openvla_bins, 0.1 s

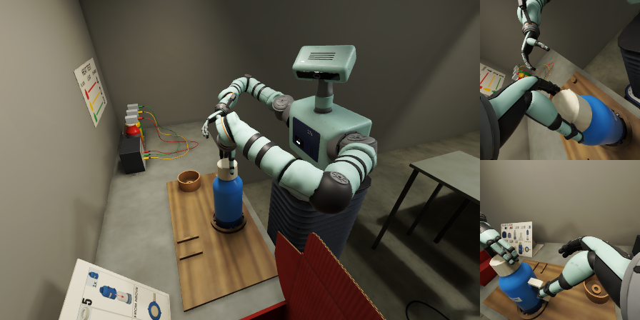R -96 -112 904, 29 89 -35, -94 19 -29, 73, tips 12 -4 105, 18 82 105, 4 82 105. L -42 14 756, 0 84 54, 32 51 -80, 81, tips 12 10 103, 18 -89 104, 3 -89 106. Base. Camera 707, 1 -84 -54

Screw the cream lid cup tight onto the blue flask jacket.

128 128 128 128 128 128 232 128 128 128 128 128 128 128 128 128 128 128 128 128 92 106 255 128 128 128 128 128 128 128 128 128 128 128 128
